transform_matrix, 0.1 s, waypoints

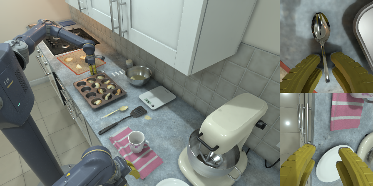R 557 -428 1033, 38 18 -91, 82 38 42, 42. L 386 554 905, 0 0 -100, 4 -100 0, 18. Camera 538 -737 1719, 14 76 -64, 98 -18 1
right matrix: -0.424 0.821 0.383 0.557 0.906 0.385 0.178 -0.428 -0.001 0.422 -0.906 1.033; gripper: 0.042
left matrix: 0.999 0.037 0.000 0.386 0.037 -0.999 0.000 0.554 0.000 0.000 -1.000 0.905; gripper: 0.018

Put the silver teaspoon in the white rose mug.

right matrix: -0.423 0.826 0.372 0.558 0.906 0.385 0.176 -0.426 0.002 0.412 -0.911 1.033; gripper: 0.040
left matrix: 0.999 0.036 -0.003 0.386 0.036 -0.999 0.000 0.554 -0.003 0.000 -1.000 0.901; gripper: 0.009
